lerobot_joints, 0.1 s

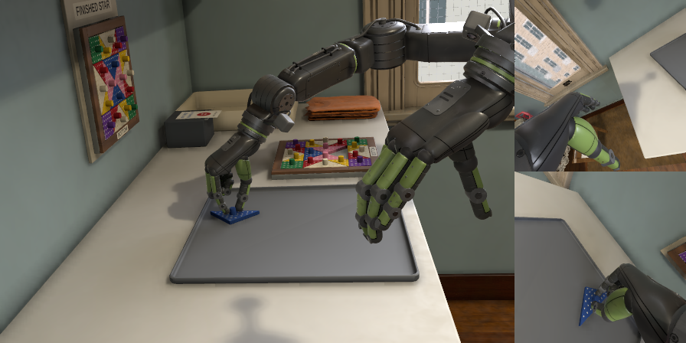R joints 90 34 -102 66 78 -45 29, 671 -205 788, 0 0 -100, 98 20 0, 3, tips 15 33 124, 16 58 126, 6 44 75, -10 40 66, -21 39 59. L joints 69 59 -37 108 65 -97 35, 498 317 971, 0 0 -100, -100 0 0, 96, tips 15 12 123, 21 -106 124, 4 -106 125, -13 -107 122, -28 -104 102. Torso joints 283. Base. Camera 709 846 1223, -8 -94 -33, -99 11 -8
{"right_j1.pos": 90.3, "right_j2.pos": 33.6, "right_j3.pos": -102.3, "right_j4.pos": 66.3, "right_j5.pos": 78.0, "right_j6.pos": -44.8, "right_j7.pos": 28.9, "right_grip.pos": 3, "right_thumb_x.pos": 15.0, "right_thumb_y.pos": 32.8, "right_thumb_z.pos": 124.5, "right_index_x.pos": 15.9, "right_index_y.pos": 58.0, "right_index_z.pos": 125.9, "right_middle_x.pos": 5.7, "right_middle_y.pos": 43.9, "right_middle_z.pos": 74.6, "right_ring_x.pos": -9.6, "right_ring_y.pos": 40.3, "right_ring_z.pos": 66.2, "right_little_x.pos": -21.3, "right_little_y.pos": 38.7, "right_little_z.pos": 59.3, "left_j1.pos": 69.2, "left_j2.pos": 58.6, "left_j3.pos": -37.2, "left_j4.pos": 108.4, "left_j5.pos": 64.8, "left_j6.pos": -97.4, "left_j7.pos": 35.0, "left_grip.pos": 100, "left_thumb_x.pos": 15.0, "left_thumb_y.pos": 12.0, "left_thumb_z.pos": 123.1, "left_index_x.pos": 21.1, "left_index_y.pos": -105.6, "left_index_z.pos": 124.2, "left_middle_x.pos": 4.0, "left_middle_y.pos": -106.2, "left_middle_z.pos": 125.3, "left_ring_x.pos": -12.6, "left_ring_y.pos": -106.9, "left_ring_z.pos": 121.5, "left_little_x.pos": -28.1, "left_little_y.pos": -104.4, "left_little_z.pos": 102.2, "t1.pos": 283.4, "forward.pos": 0.0, "left.pos": 0.0, "turn_left.pos": 0.0}

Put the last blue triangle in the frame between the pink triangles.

{"right_j1.pos": 90.6, "right_j2.pos": 33.7, "right_j3.pos": -102.1, "right_j4.pos": 66.5, "right_j5.pos": 78.1, "right_j6.pos": -45.2, "right_j7.pos": 28.9, "right_grip.pos": 0, "right_thumb_x.pos": 16.0, "right_thumb_y.pos": 40.1, "right_thumb_z.pos": 122.5, "right_index_x.pos": 16.9, "right_index_y.pos": 51.3, "right_index_z.pos": 123.4, "right_middle_x.pos": 6.2, "right_middle_y.pos": 43.9, "right_middle_z.pos": 72.1, "right_ring_x.pos": -9.6, "right_ring_y.pos": 40.3, "right_ring_z.pos": 63.2, "right_little_x.pos": -20.3, "right_little_y.pos": 38.7, "right_little_z.pos": 56.3, "left_j1.pos": 69.2, "left_j2.pos": 58.6, "left_j3.pos": -37.2, "left_j4.pos": 108.4, "left_j5.pos": 64.8, "left_j6.pos": -97.4, "left_j7.pos": 35.0, "left_grip.pos": 100, "left_thumb_x.pos": 15.0, "left_thumb_y.pos": 11.9, "left_thumb_z.pos": 123.1, "left_index_x.pos": 21.1, "left_index_y.pos": -105.6, "left_index_z.pos": 124.2, "left_middle_x.pos": 4.0, "left_middle_y.pos": -106.2, "left_middle_z.pos": 125.3, "left_ring_x.pos": -12.6, "left_ring_y.pos": -106.9, "left_ring_z.pos": 121.5, "left_little_x.pos": -28.2, "left_little_y.pos": -104.4, "left_little_z.pos": 102.2, "t1.pos": 283.4, "forward.pos": 0.0, "left.pos": 0.0, "turn_left.pos": 0.0}
